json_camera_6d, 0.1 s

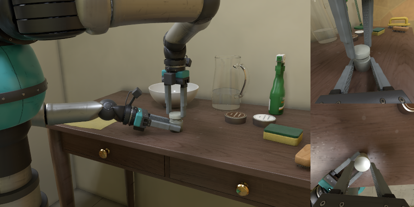R 68 27 891, 4 96 28, 78 15 -61, 46. L 67 73 904, 96 23 14, 8 27 -96, 44. Camera 341, -3 -96 -28
{"right": {"position": [0.068, 0.027, 0.891], "rotation": [0.631, -0.242, 0.737, 0.775, 0.150, -0.614], "gripper": 0.046}, "left": {"position": [0.067, 0.073, 0.904], "rotation": [0.264, -0.934, -0.242, 0.078, 0.271, -0.959], "gripper": 0.044}}

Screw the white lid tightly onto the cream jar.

{"right": {"position": [0.069, 0.034, 0.892], "rotation": [0.509, -0.260, 0.820, 0.859, 0.106, -0.500], "gripper": 0.036}, "left": {"position": [0.066, 0.073, 0.904], "rotation": [0.264, -0.934, -0.242, 0.079, 0.271, -0.959], "gripper": 0.034}}
